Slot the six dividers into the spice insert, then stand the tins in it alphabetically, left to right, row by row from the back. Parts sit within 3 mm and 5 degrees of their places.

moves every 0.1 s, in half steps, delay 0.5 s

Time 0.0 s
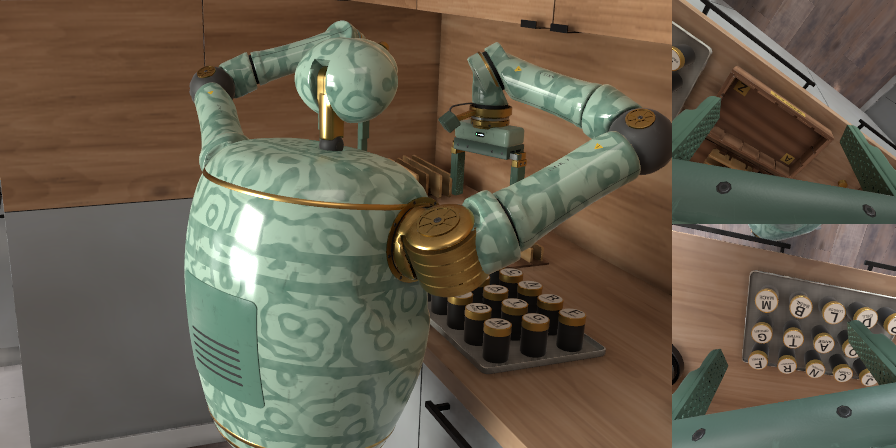C517 R564596591500600499433501574110e607558535 L505594691501600501433500574110e438562676

hold
B501503502
B504512509
R498500502 L498500502 B507524518
B509536525
B511545532
B513551537
R498498500 B515556540
B515558541
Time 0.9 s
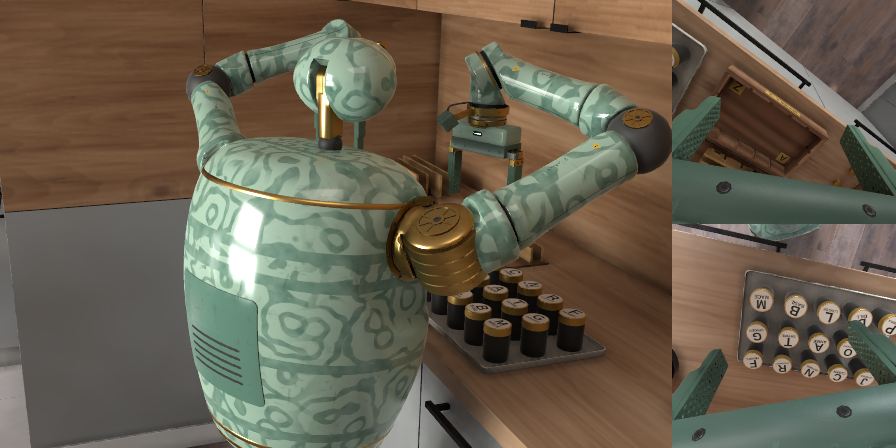C517 R562596595500600500432500573110e606558539 L501593694500600501432499573110e435562677

B515558541
B514554539
B512547534
B510539527
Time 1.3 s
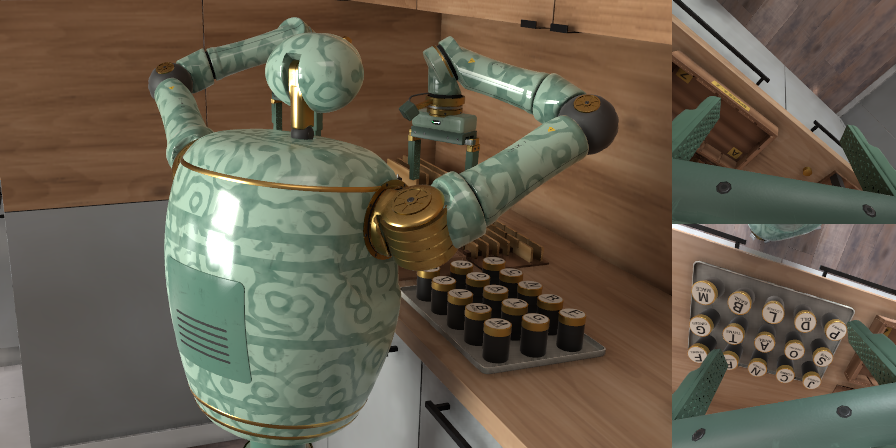C517 R546596622500600499424501566110e598558568 L475593714500600501425500566110e414562689

B508528520
B505516512
B502506505
B502502502
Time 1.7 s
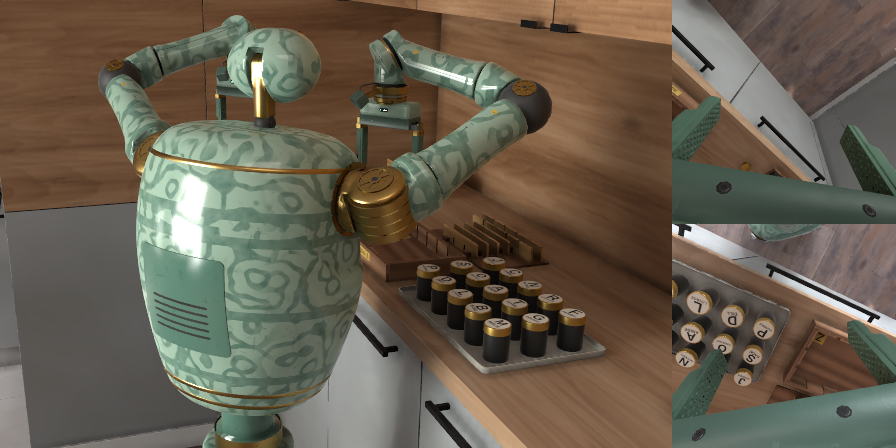C517 R524596652500600499417501556110e582558604 L442594735501600500417500556110e385562702

B505502504
B507504507
B510506510
B513507513
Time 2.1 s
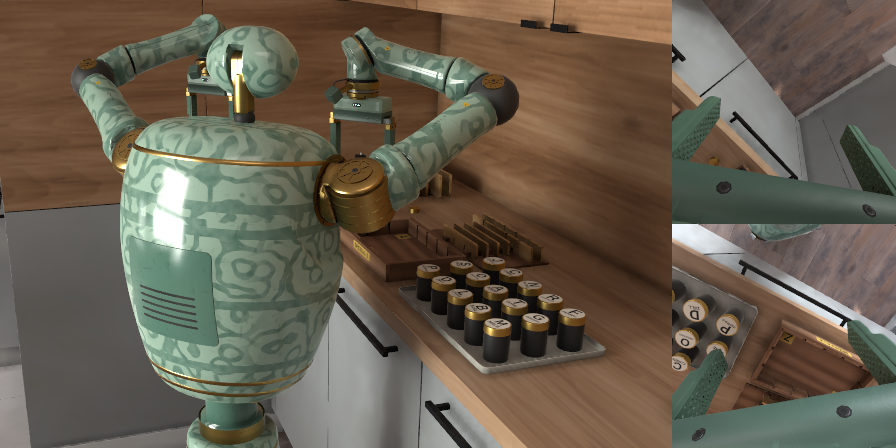C517 R514596664501600499414501551110e572558622 L428594742501600500414501551110e369562707

B514508515
B516510517
L498500500 B519511520
B522512522
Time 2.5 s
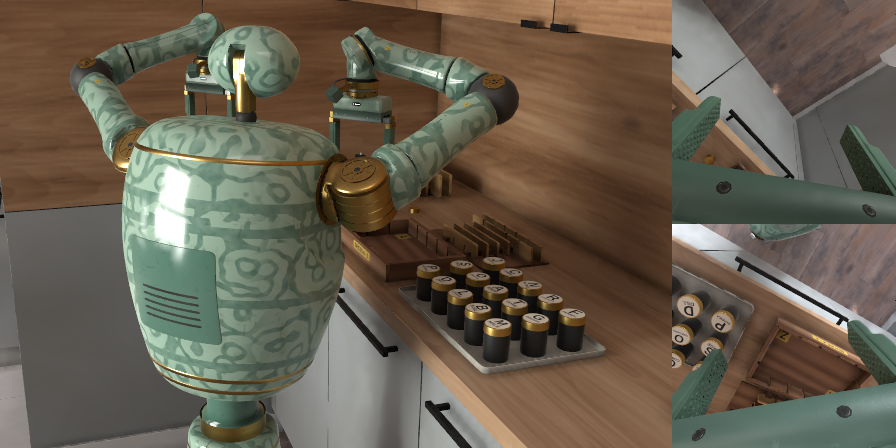C517 R513596667500600499413501550110e572558626 L426594744500600501413500550110e367562708

B523514524
B524515525
B525515526
B526516528
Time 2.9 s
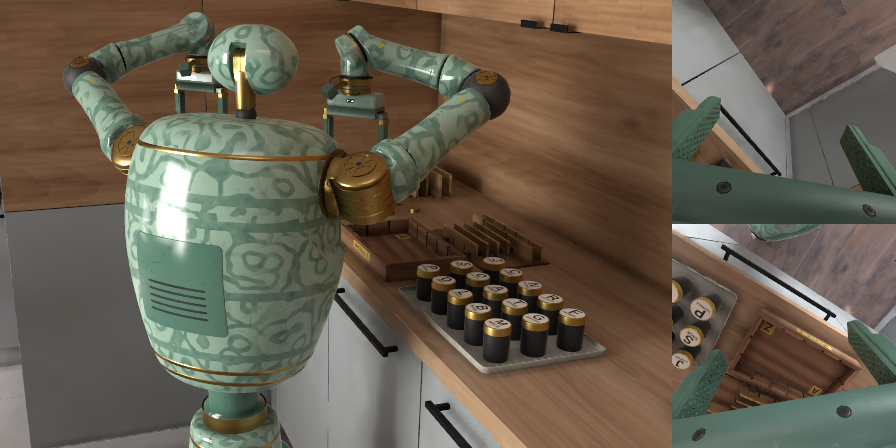C517 R510596678500600499411501545110e570558639 L419593750500600501411500546110e363562711

B527517529
B528517529
B528517529
B528517530
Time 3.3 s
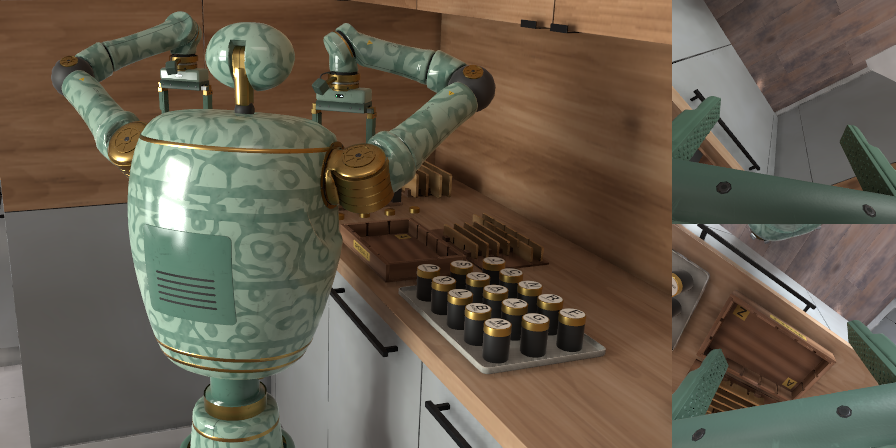C517 R504596694500600499408501539110e567558659 L408594759500600501408500539110e355562716

B528517529
B528517528
B527516528
B526515527
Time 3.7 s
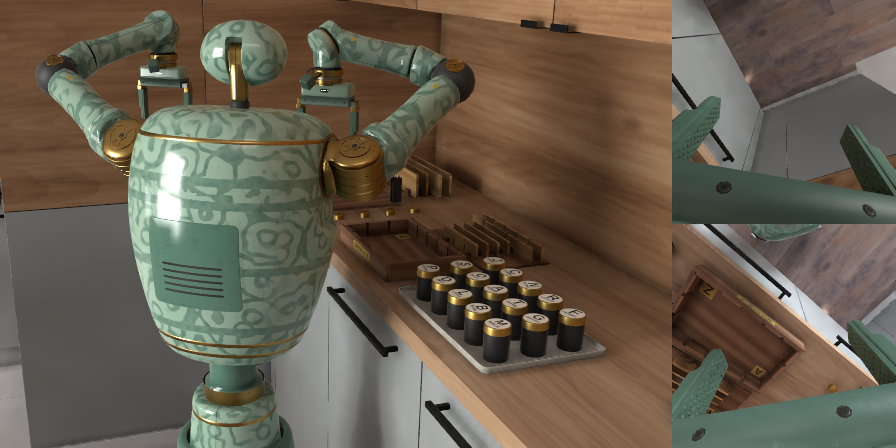C517 R495596713501600499405501530110e561558683 L393594769500600501405500530110e345562721

B524515525
B523514524
B521513522
B519512520
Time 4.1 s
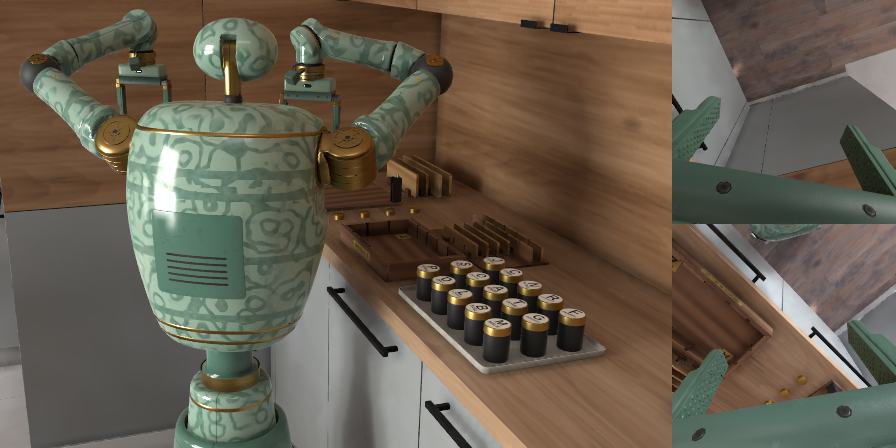C517 R484596731501600499402501521110e553558707 L378594778500600501402500522110e334562725

B517510517
B515508515
B512507513
B510506511
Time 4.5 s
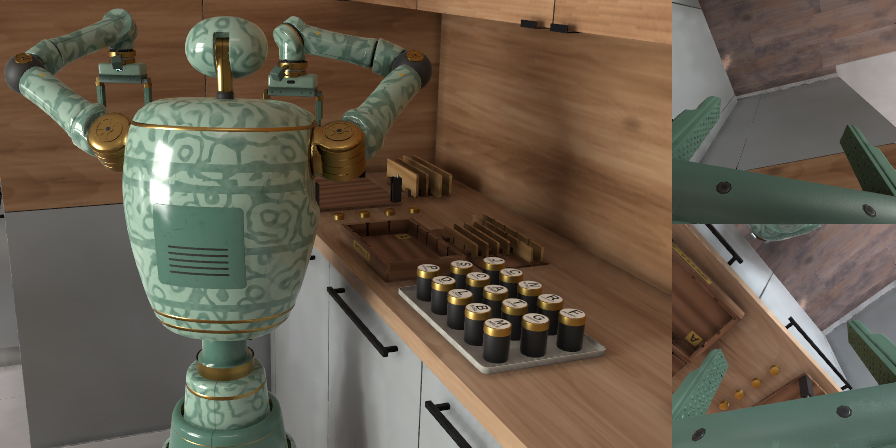C517 R474596745501600499401501514110e544558728 L365594784500600501401500514110e324562728

B507504508
B504503505
hold
hold
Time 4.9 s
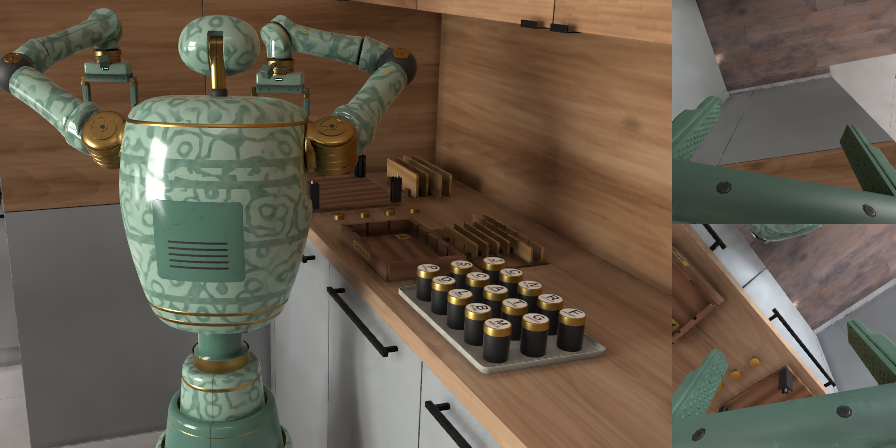C517 R467596754501600499400501509110e537558742 L355594787500600501400500509110e317562730

hold
hold
hold
hold
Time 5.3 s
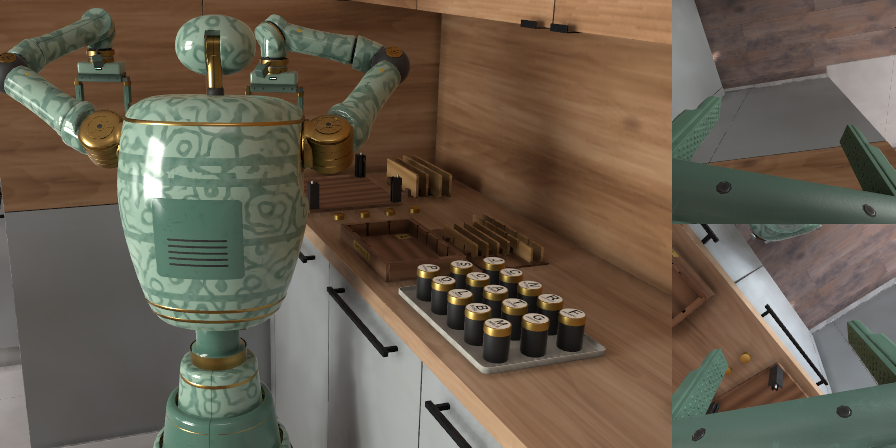C517 R463596758501600499400501507110e533558748 L351594788500600501400500507110e314562730

R500500498 L500500498e500492496
Le500488496
Re502494500 Le498490498
R500500500e502494500 Le496492498
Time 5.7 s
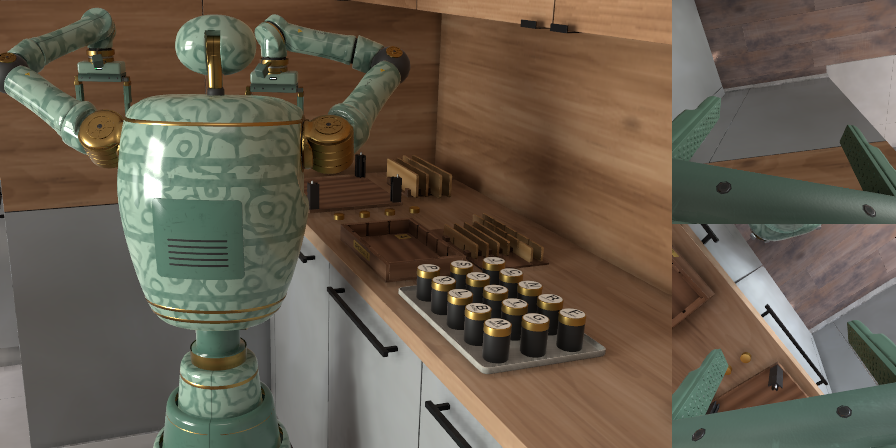C517 R463596758501600499400501507110e533558748 L351594788500600501400500507110e314562730

R500502500e502492500 Le496490498
Re502490498 L500502500e496488498
Re502488498 Le496484498
Re502486500 Le494482498
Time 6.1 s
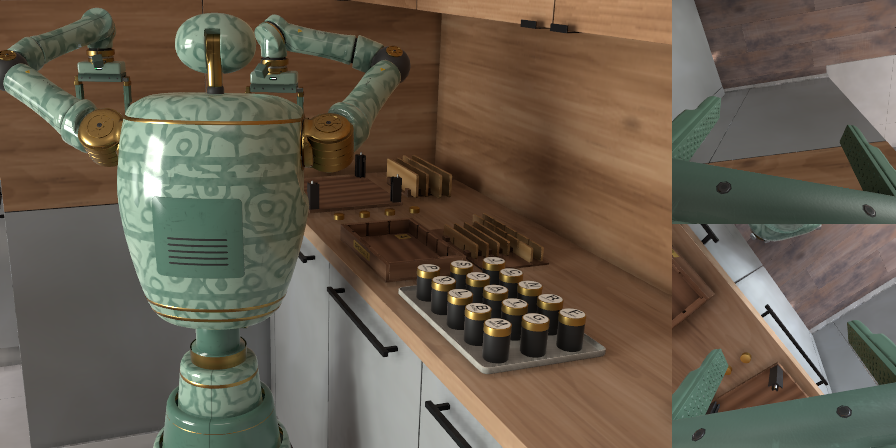C517 R463596758501600499400501507110e533558748 L351594788500600501400500507110e314561730

Re504484498 Le494480496
Re502484498 Le494480496
Re502484498 Le494480496
Re502484498 L500500498e496478496
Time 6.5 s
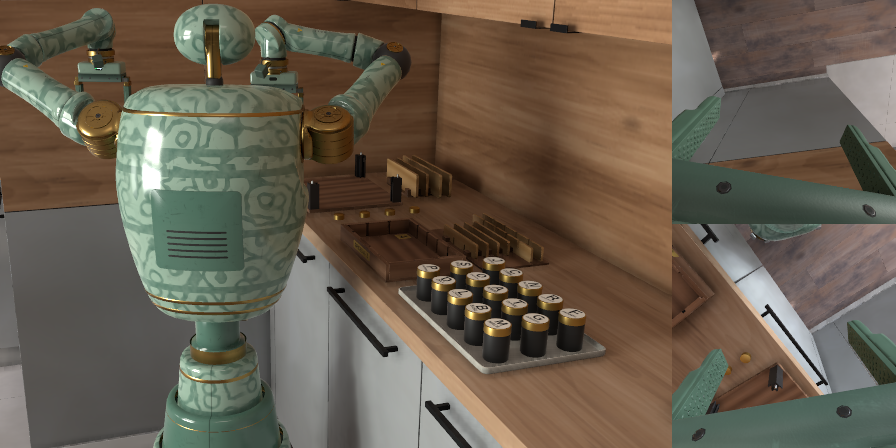C517 R463597758501600499400501506110e534556748 L352594788500600501400500507110e313558729

Re502486500 Le496480496
Re502484500 Le496480498
Re502480498 Le496476498
Re502482498 Le496474498
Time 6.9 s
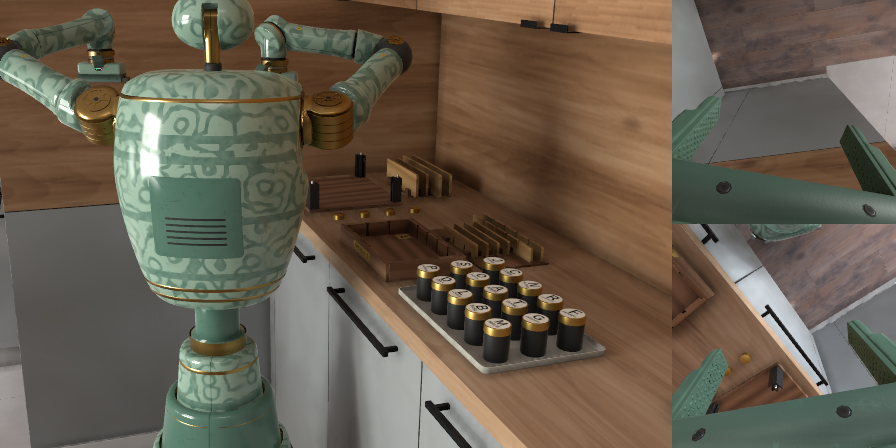C517 R463597758501600499400501507110e534552747 L352594788500600501400500507110e313554729

Re500482500 L500498498e496474498
Re500480498 Le496472498
Re500480498 Le498472498
Re500482498 Le498474498
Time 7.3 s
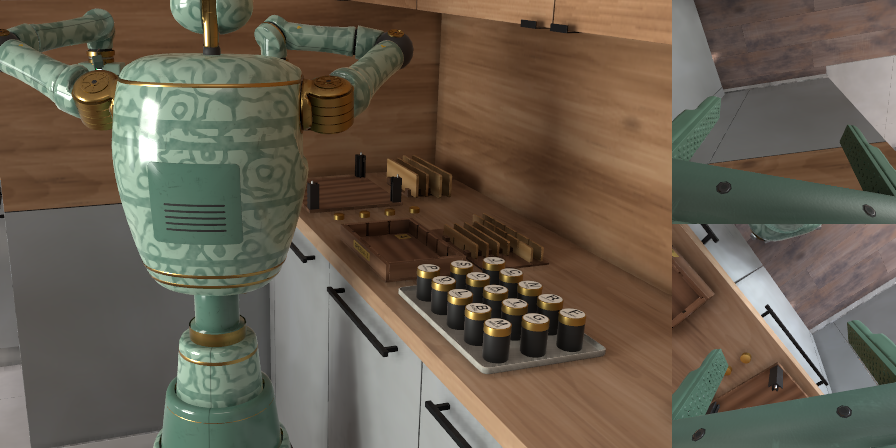C517 R463597758501600499400501507110e535549747 L352594788500600500400500507110e312549728

Re500484500 L500498498e498476498
Re500484500 Le498476498
Re500486500 Le500478500
Re500488500 Le500484500
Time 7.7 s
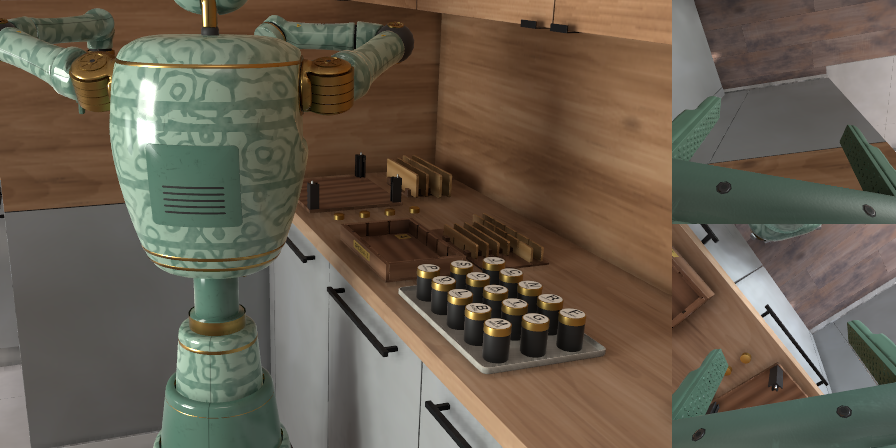C517 R463597758501600499400501507110e535544747 L352594788500600500400500507110e311543728

Re500490500 Le498488498
R500496500 L500496498
Re500496500 Le498494498
hold
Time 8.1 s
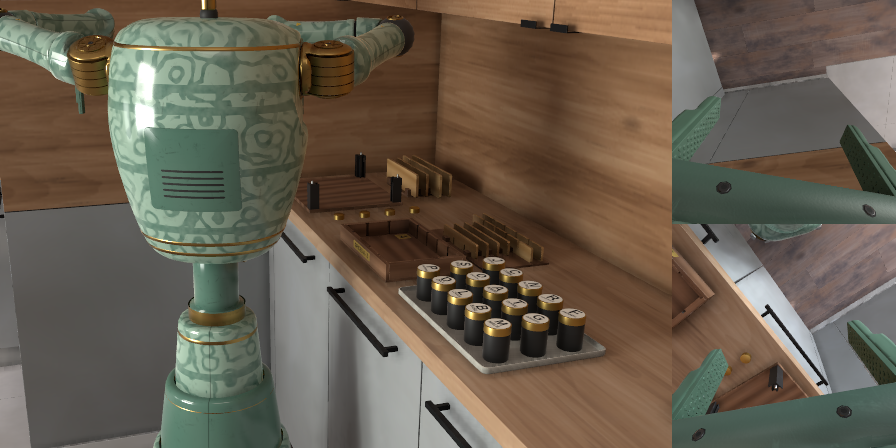C517 R463597758501600499400501507110e535541747 L352594788500600500400500506110e311537728

hold
hold
L500498500
hold
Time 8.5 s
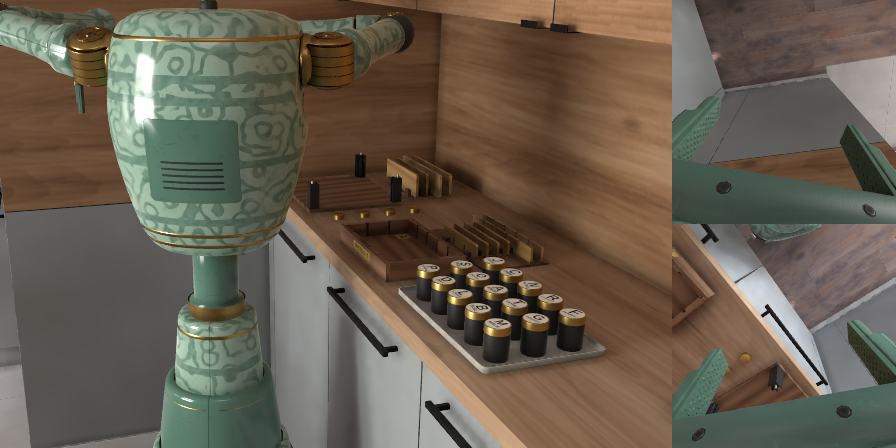C517 R463597758500600499400500506110e535538747 L352594788500600500400500507110e311534728

hold
R500498498
R496500496498500502500
R489502491495502508500
R479502484491502513500e506512498
R470502478486502519500e506518498
R460500473484506525500e504524498
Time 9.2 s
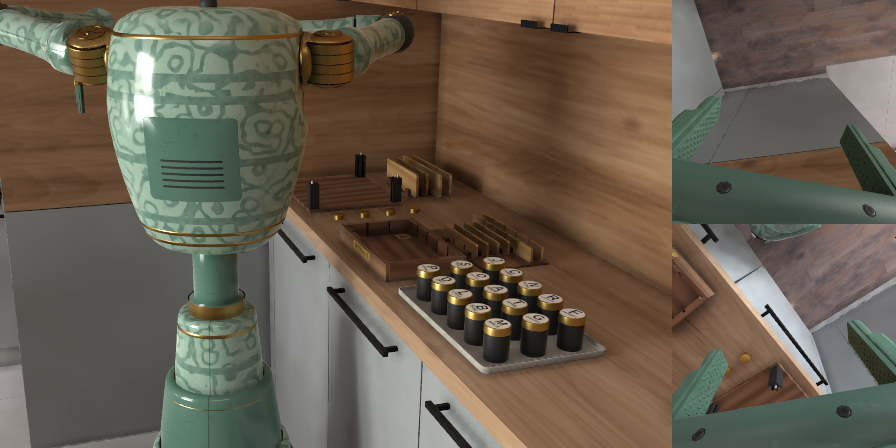C517 R463596758500600499400500506110e535538747 L352594788500600501400500506110e311534728

R450496468479508532500e510530495
R443490465475510538500e513538493
R437480463470514544500e513546491
R431468462466520547500e517550487
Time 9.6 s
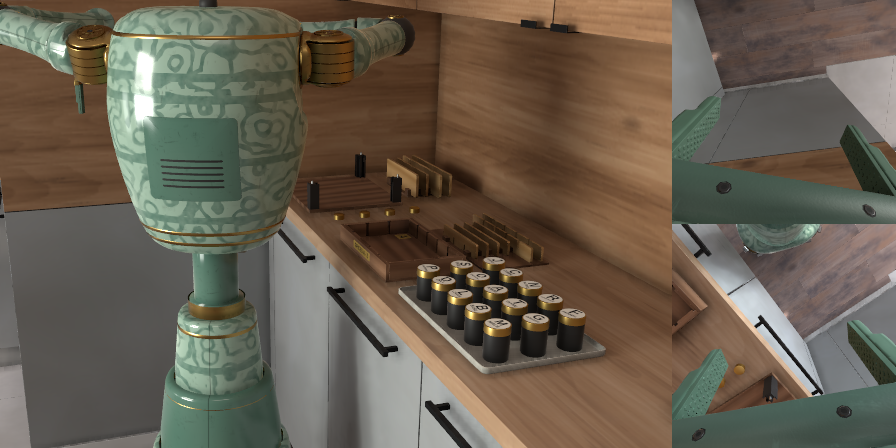C517 R460597755493600494400494508110e535540747 L352594788500600501400500506110e311534728

R430454468460524553500e517554483
R432436477455528557500e518560479
R437420491451534558500e518562475
R447408510443542562500e518564469
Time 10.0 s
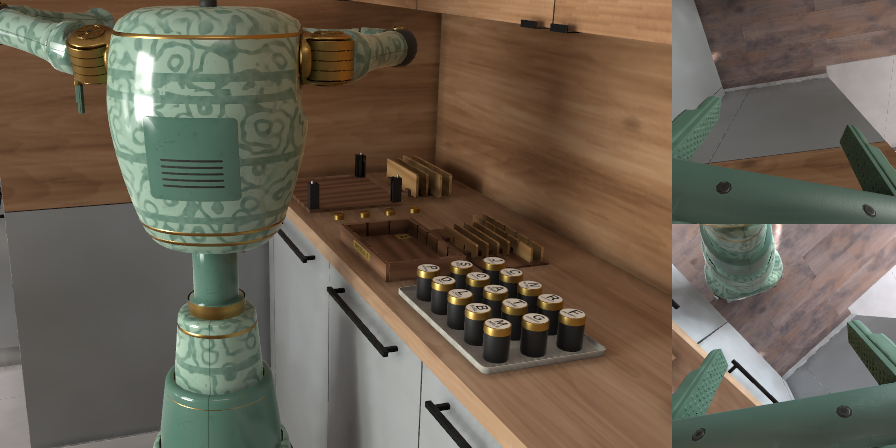C517 R448595748468592478406472518110e537547746 L352594788500600501400500506110e311534728

R463400533437548563500e519566463
R485398561433552563500e519568457
R509402589425556562500e518568453
R539418615419560560500e518566447
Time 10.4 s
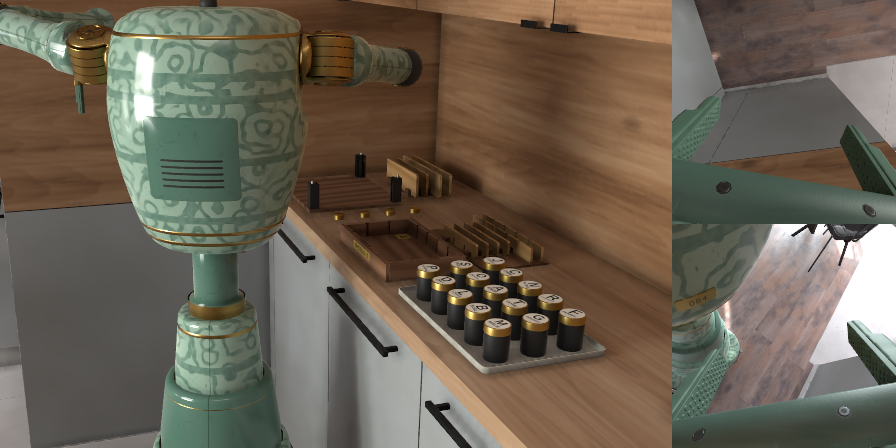C517 R433584741431563463428449548110e540558743 L352594788500600501400500506110e311534728

R567446636413564557500e519562441
R597482648409566555500e517558435
R625522650406566553500e515556431
R645564640404568551500e516550429
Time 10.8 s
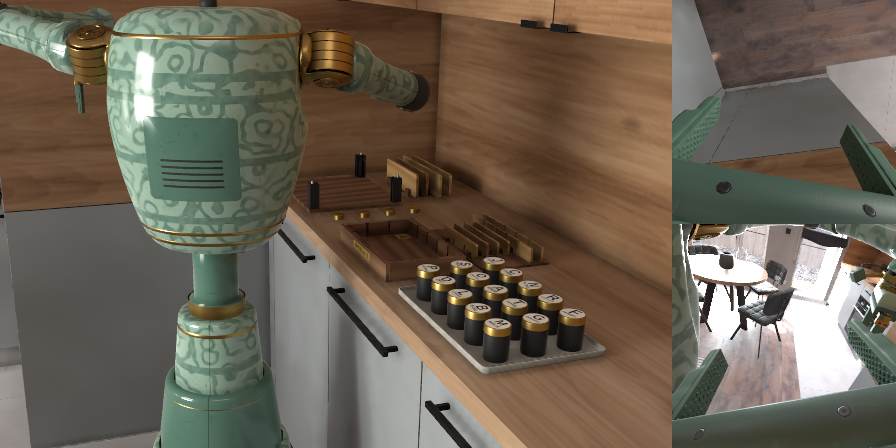C517 R426562751403508477476463590110e544571736 L352594788500600501400500506110e311534728

R659608619402568546500e516544425
R666646587401566540500e514536425
R667672549401564536500e512530425
R666684509401564536500e512522425
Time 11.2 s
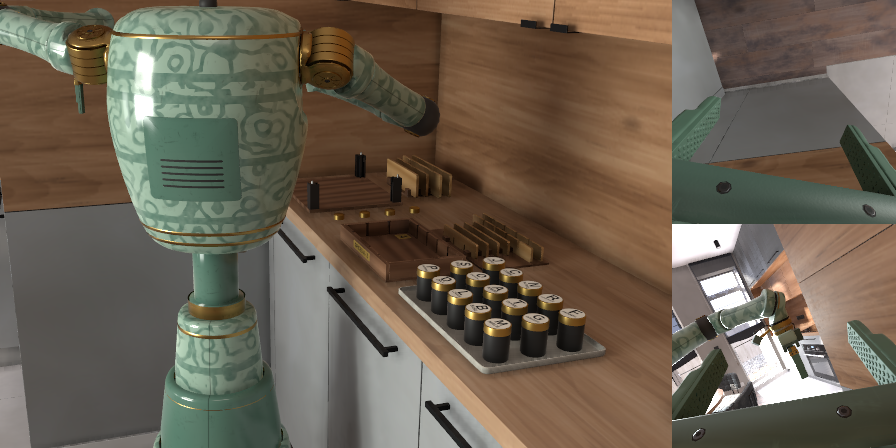C517 R443553782410472533524530592110e549583724 L352594788500600501400500506110e311534728

R663676471405566539500e512514427
R665654443410568541500e512508431
R662624425418572544500e509504435
R652596408426574544500e509500439
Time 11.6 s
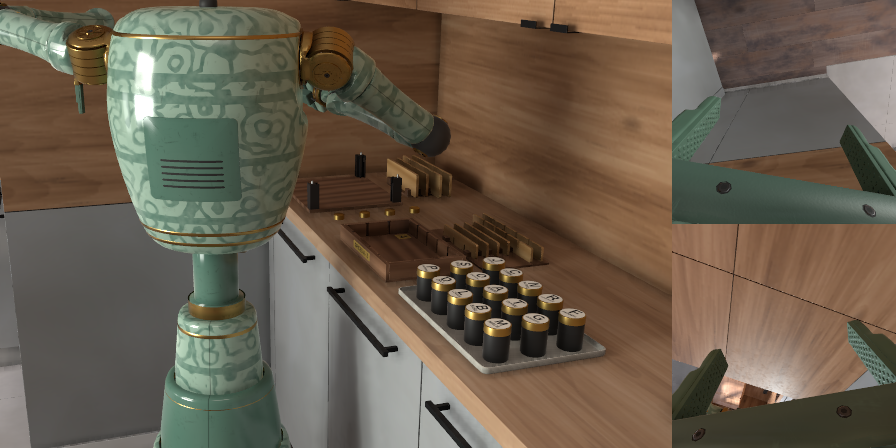C517 R477579806446497584536590526110e554592708 L352594788500600501400500506110e311534728

R635574392435572541500e509496442
R617556385441568535500e508490446
R602540382445564530500e508486450
R584526382452556524500e508484454
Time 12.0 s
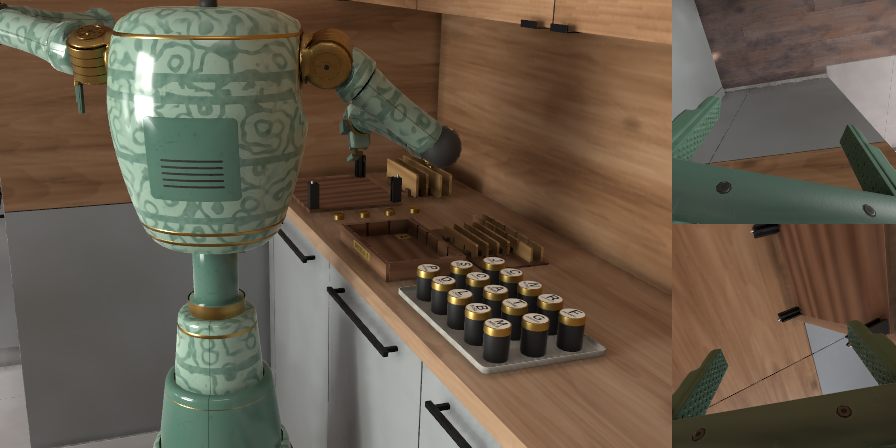C517 R513616800482550584501586449110e557594692 L352594788500600501400500506110e311534728

R571512385456552521500e509482459
R561500394461546517500e509480465
R552492402465540513500e511476469
R543486413469534508500e510474473
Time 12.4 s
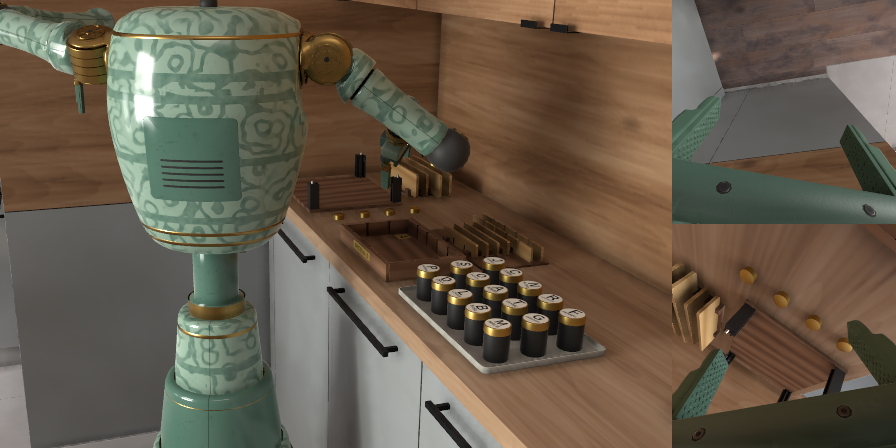C517 R542631777499583555447547429110e560593678 L352593788500600501400500506110e311534728

R536484425473528506500e510476479
R531482436478524504500e507478483
R526482446482520503500e507480485
R522482456484514503500e507482489
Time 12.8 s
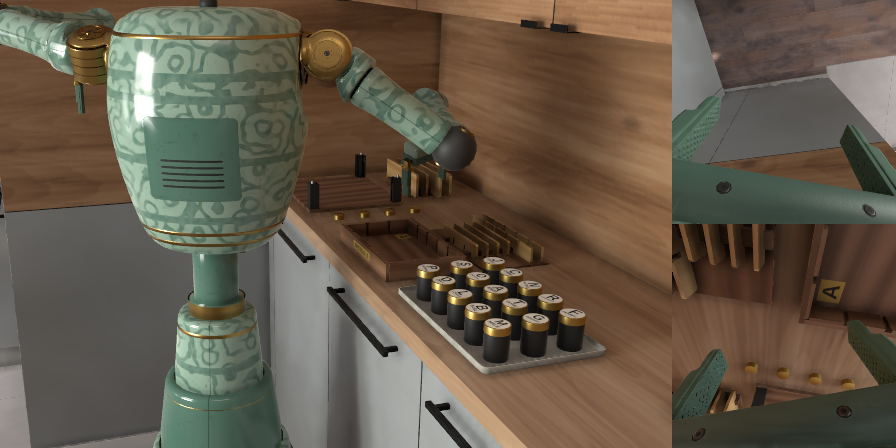C517 R558633753501596526418516445110e561590668 L352594788500600501400500506110e311534728

R517486465488512501500e507484492
R512488477492508499500e504488494
R507492487494504500500e502494498
R502496494
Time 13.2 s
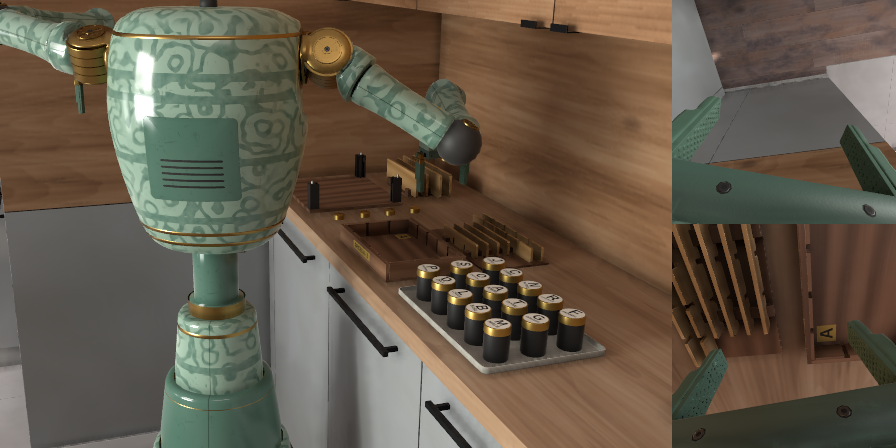C517 R566629737500600509408504461110e563585662 L352593788500600501400500506110e311534728

hold
hold
R518512503500500500460
R537526511500500500460
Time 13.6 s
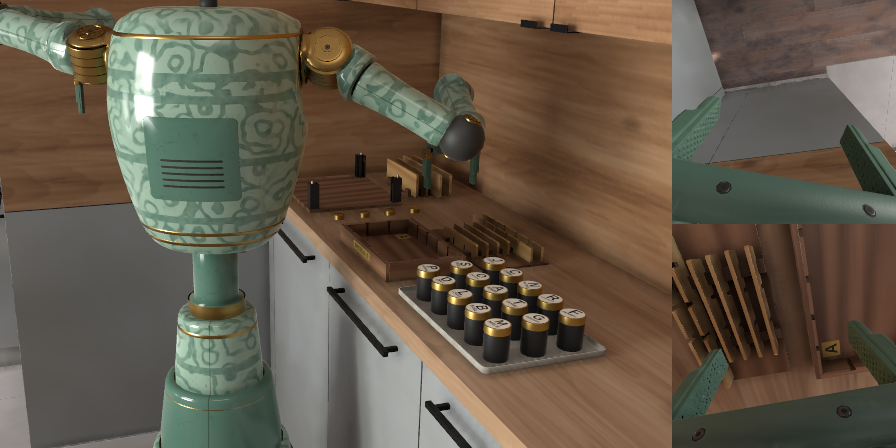C517 R569626731500600501405500468110e564583659 L352594788500600501400500506110e311534728

R559540519500502500460
R576550522500502500460
R584556525500500500460e490534549
R584556525500500498483e489534557
R582556525500502498500e491524563
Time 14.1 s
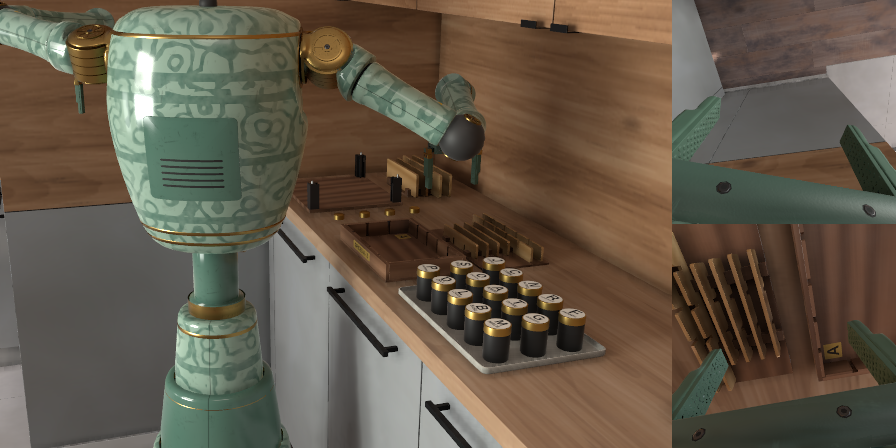C517 R571627731500600500405500468104e564583660 L351594788500600501400500506110e311534728

R580554522
R565544519
R545530514
R525514508
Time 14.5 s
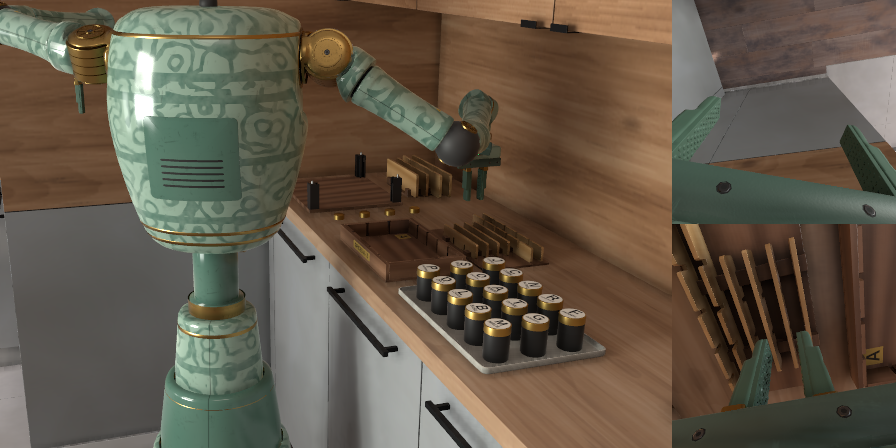C517 R586638736499600499405499469024e562588669 L352594788500600501400500506110e311534728

hold
hold
hold
R516512505
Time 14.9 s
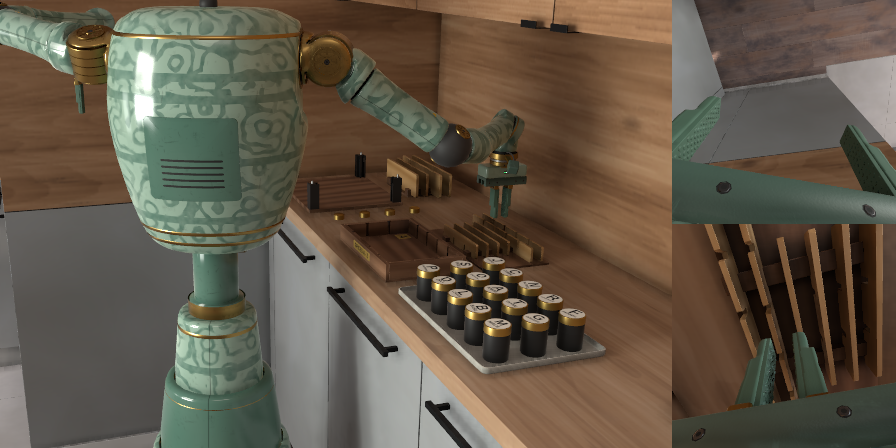C517 R602650742499600499405498470018e561591683 L352594788500600501400500506110e311534728

R527526512
R521536512
R511540507
R504538500
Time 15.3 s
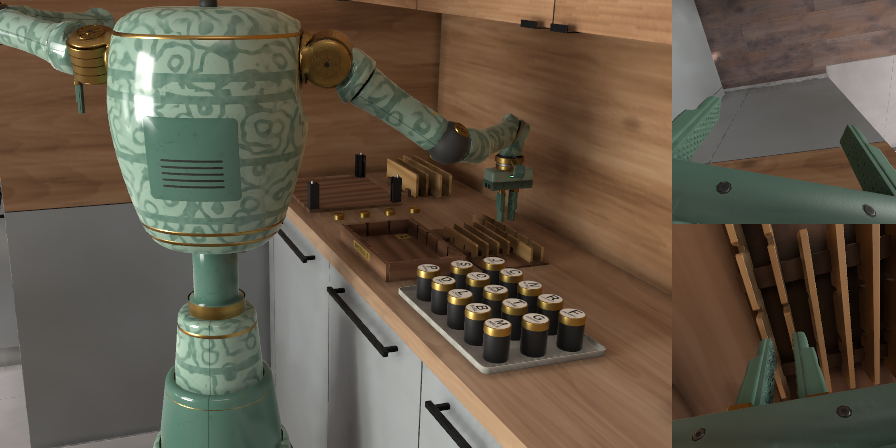C517 R605652743500600499405499469018e561591687 L352594788500600501400500506110e311534728

R500532498
R500520500
hold
hold
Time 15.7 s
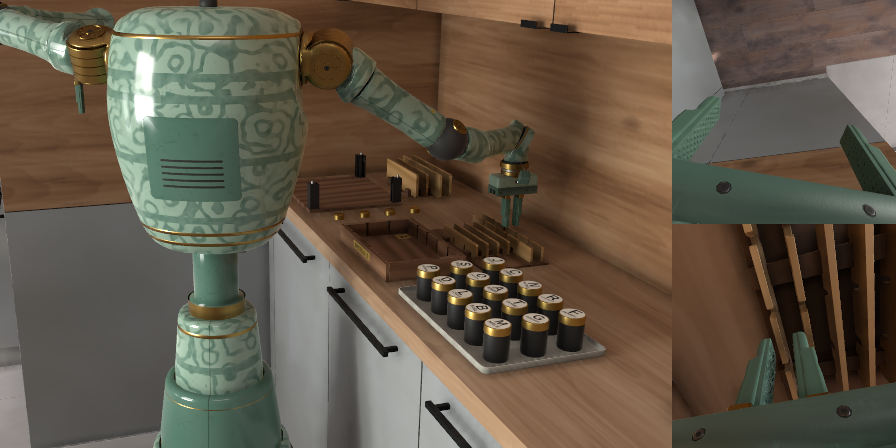C517 R609657745500600499405499470018e560590693 L352594788500600501400500506110e311534728

R500498500502500500482
hold
R500500498500500500500
hold
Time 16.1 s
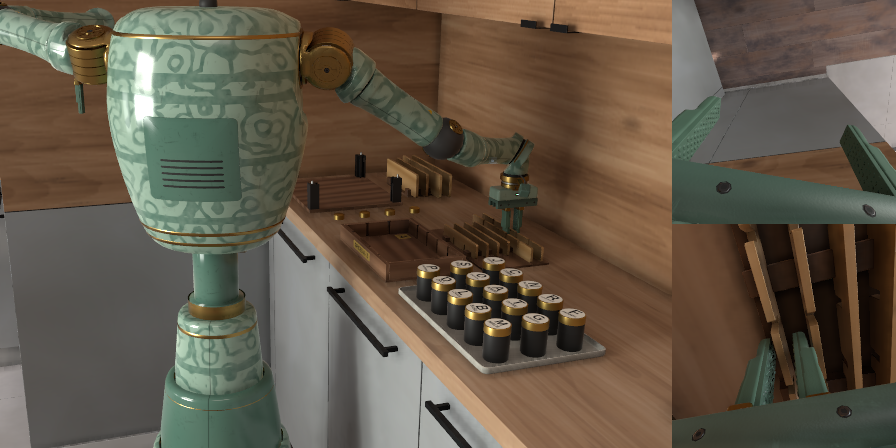C517 R610664745500600499405500469018e559591697 L352594788500600501400500506110e311534728

hold
hold
R500480500
R498460500
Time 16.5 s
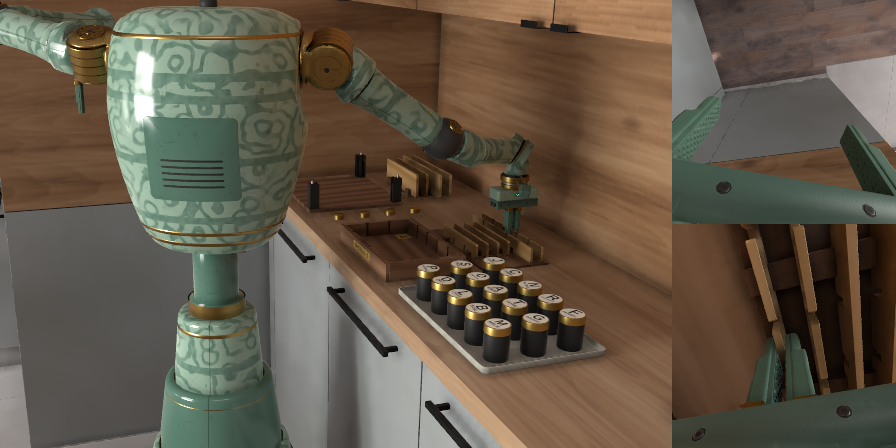C517 R610664745500600500405500469005e559591697 L352594788500600501400500506110e311534728

R498442500
R492434497
R467446491
R437464483
R418482475
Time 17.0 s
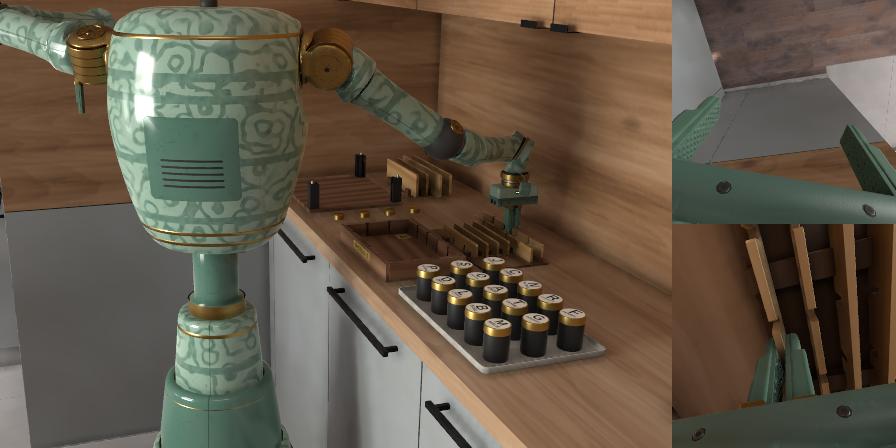C517 R610661745500600500405500469005e559591696 L352594788500600501400500506110e311534728

R408496473502500502500e481524430
R406502472e477524436
R404506472e477518440
R404508472500500504500e476514446
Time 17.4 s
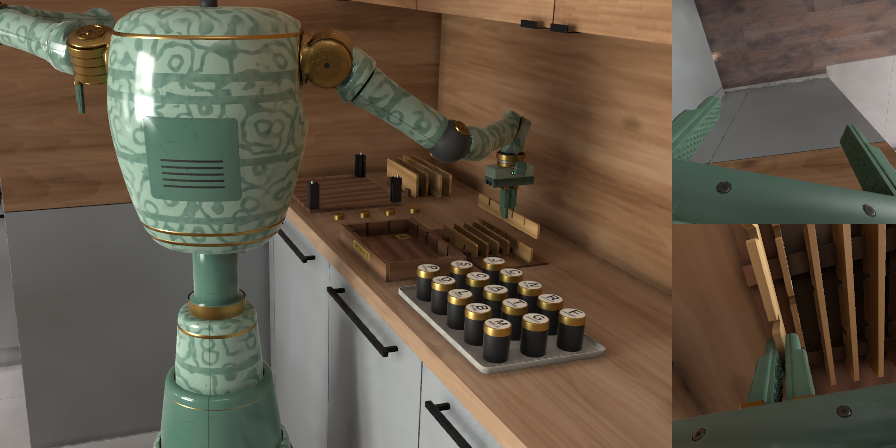C517 R605649744501600500405501470005e561590688 L352594788500600500400500506110e311534728

R406506472502500504500e476512450
R406506470e474512452
R406506470e473512456
R406506472500500502500
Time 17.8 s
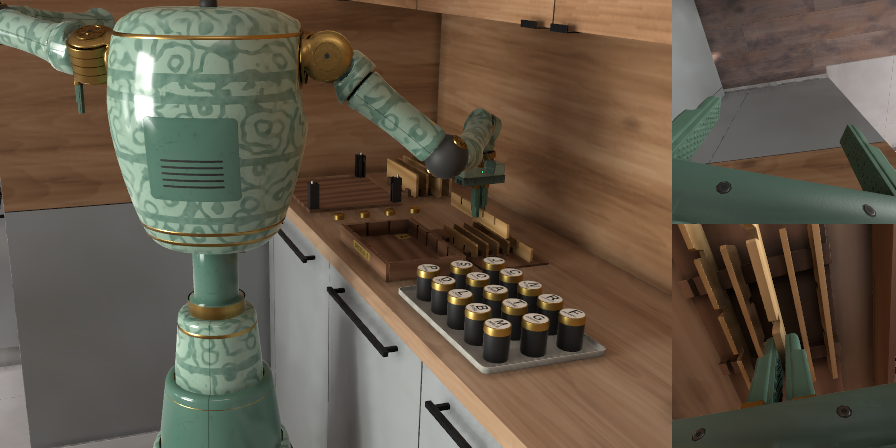C517 R585648737501600501405501470005e558595671 L352594788500600501400500506110e311534728

R408506475502500502500
R429504480
R449502484e483508485
R475502492
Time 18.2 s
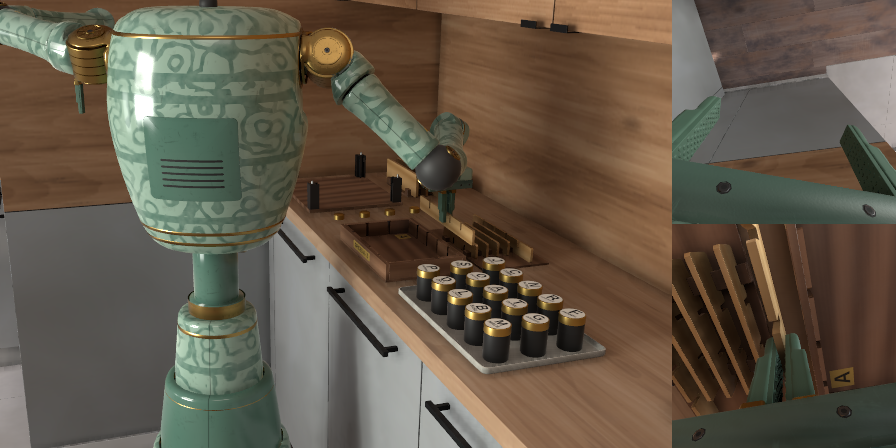C517 R564649730500600502405501470005e553598659 L352594788500600501400500506110e311534728

hold
R500500500
hold
hold
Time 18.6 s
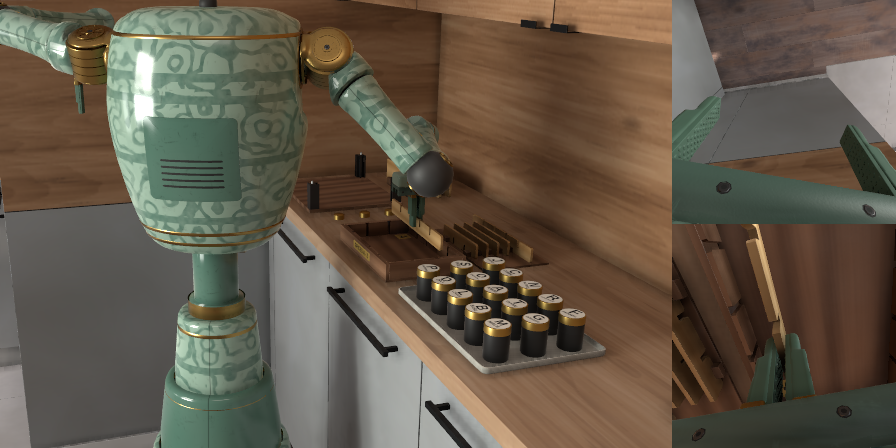C517 R547650725500600503405501470005e548599651 L351594788500600501400500506110e311534728

R500504500
R500508498
R500510498
R500510498
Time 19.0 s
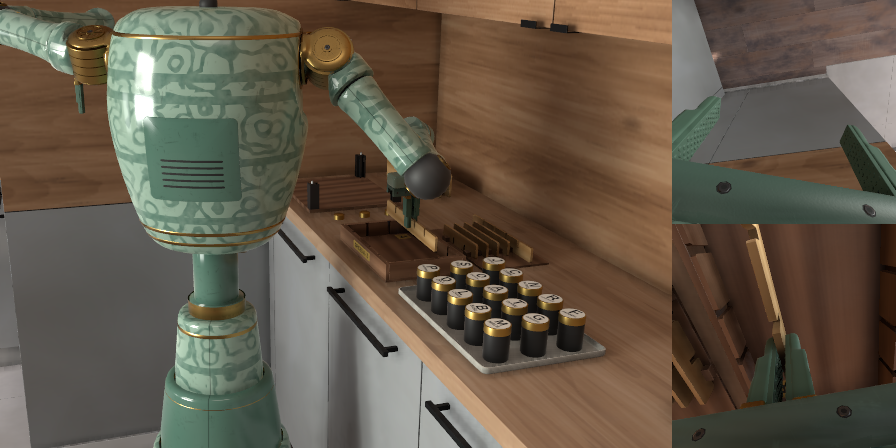C517 R545650724499600503405500470005e547600650 L352594788500600501400500506110e311534728

R500510498
R500510500
R500510500
R502508496
R502504494
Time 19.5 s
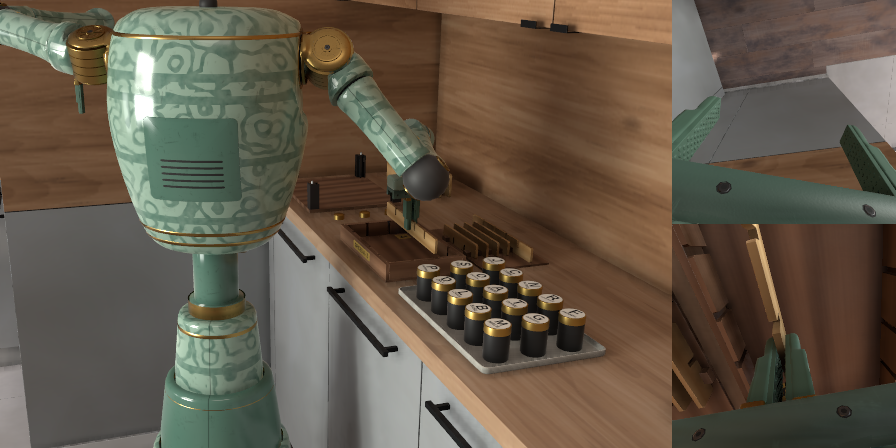C517 R545652724499600503405500470005e546601650 L352594788500600501400500506110e311534728

R502504494498500500500
R500506496494500498500
R500508500
R500510502498500500500
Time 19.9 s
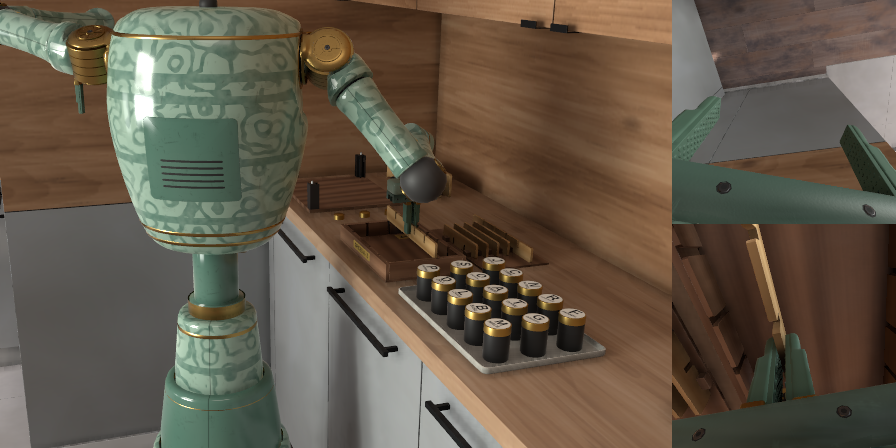C517 R545654724499600503405500470005e544602650 L352594788500600501400500506110e311534728

R500510500
R498512500
R498512500
R500510500
